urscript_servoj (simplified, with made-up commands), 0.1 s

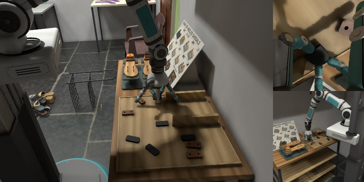R joints -3 57 100 0 23 -71, 571 28 832, 0 0 -100, 28 96 0, 36, tips 0 -26 133, 101 -33 139, 16 21 132, -15 21 132, -101 -33 139. Torso joints 815. Base. Camera 297 -762 1442, 17 81 -56, 97 -24 -4
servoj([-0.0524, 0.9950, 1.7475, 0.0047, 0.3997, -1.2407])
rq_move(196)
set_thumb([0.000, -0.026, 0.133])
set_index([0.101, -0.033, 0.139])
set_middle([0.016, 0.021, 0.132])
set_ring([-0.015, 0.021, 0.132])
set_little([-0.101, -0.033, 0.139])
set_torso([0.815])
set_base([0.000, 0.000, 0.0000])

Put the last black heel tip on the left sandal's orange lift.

servoj([-0.0657, 0.9390, 1.7772, 0.0043, 0.4259, -1.2271])
rq_move(220)
set_thumb([0.000, -0.023, 0.130])
set_index([0.102, -0.033, 0.139])
set_middle([0.014, 0.018, 0.131])
set_ring([-0.014, 0.019, 0.131])
set_base([0.000, 0.000, 0.0001])
